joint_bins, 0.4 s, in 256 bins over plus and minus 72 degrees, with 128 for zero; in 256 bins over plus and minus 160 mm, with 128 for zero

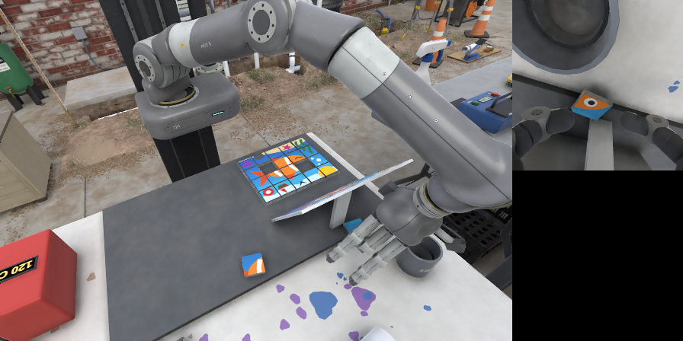R joints -30 67 -14 52 -16 103 56, 626 270 60, -38 -9 -92, 30 -95 -3, 49, tips 0 -38 159, 30 123 158, 0 35 161, -30 125 157. Torso joints 719. Base. Camera 827 -81 590, -67 28 -69, 45 89 -8

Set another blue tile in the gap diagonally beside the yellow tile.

130 131 126 127 133 135 142 84 128 128 128 128 129 127 128 128 128 128 128 128 128 128 128 128
